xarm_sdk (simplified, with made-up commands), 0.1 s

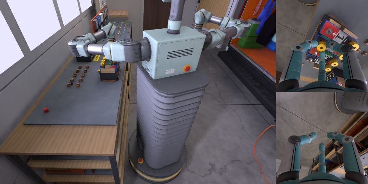R 328 -422 232, 0 0 -100, 33 94 0, 34, tips 0 -25 146, 22 12 147, -22 12 147. L 441 245 165, 0 0 -100, -62 78 0, 27, tips 0 21 147, 19 -11 147, -19 -11 147. Base. Camera -640 439 729, 72 -27 -64, -35 -94 1
right.set_servo_cartesian([328.3, -421.6, 231.7, 180.0, -0.1, 160.7])
right.set_gripper_position(204)
right.move_thumb(0.0, -25.2, 146.4)
right.move_index(21.8, 12.5, 146.8)
right.move_middle(-21.5, 12.4, 146.9)
left.set_servo_cartesian([441.0, 245.1, 165.1, 179.8, 0.1, -141.5])
left.set_gripper_position(160)
left.move_thumb(0.0, 21.0, 146.7)
left.move_index(18.9, -10.7, 146.7)
left.move_middle(-18.7, -10.7, 146.6)
base.move(0.0, 0.0, 0.0)

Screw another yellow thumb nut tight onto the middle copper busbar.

right.set_servo_cartesian([328.4, -421.6, 231.7, 180.0, 0.0, 160.7])
right.set_gripper_position(207)
right.move_thumb(0.0, -24.9, 146.4)
right.move_index(22.2, 13.1, 146.8)
right.move_middle(-22.2, 12.9, 147.0)
left.set_servo_cartesian([441.2, 245.0, 164.3, 179.8, 0.1, -139.0])
left.set_gripper_position(159)
left.move_thumb(0.0, 20.5, 146.6)
left.move_index(18.5, -10.6, 146.5)
left.move_middle(-18.4, -10.4, 147.3)
base.move(0.1, 0.0, 0.0)
